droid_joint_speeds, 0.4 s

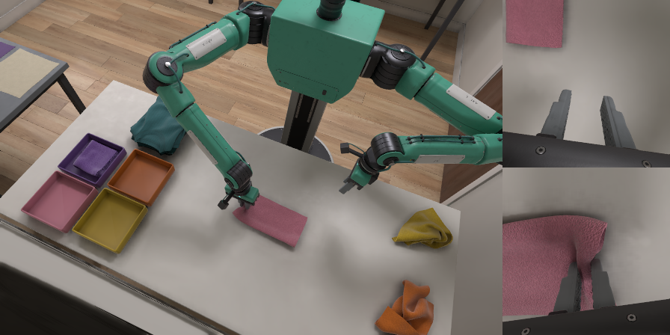R joints 97 19 -125 96 -84 49 -105, 568 -42 18, 1 15 -99, -6 -99 -15, 12. L joints 86 71 -86 135 86 -77 -34, 433 254 182, 15 -20 -97, -97 14 -18, 34. Torso joints 609. Base. Camera 976 118 1049, -47 -17 -86, -41 91 4

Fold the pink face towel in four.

[0.05, 0.00, 0.02, 0.02, 0.04, 0.06, 0.00, 0.93, 0.00, 0.00, 0.00, 0.00, 0.00, 0.00, 0.00, 0.69, 0.000, 0.000, 0.000, 0.000]
